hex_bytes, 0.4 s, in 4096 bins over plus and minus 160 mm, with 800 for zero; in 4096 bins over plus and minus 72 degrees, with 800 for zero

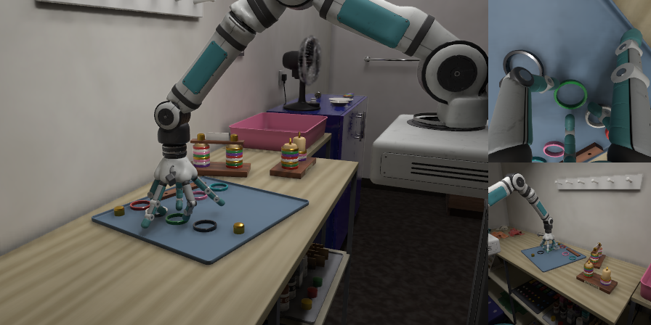R -168 419 1036, 1 100 -1, -62 1 78, 62, tips 0 -39 141, 106 -34 135, 24 32 141, -22 32 140, -111 -36 131. Base. Camera 443, 0 27 96, 100 0 0

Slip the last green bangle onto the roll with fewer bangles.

8058018AD8008008009AB800800800800800800800800800800800800800800800800800800
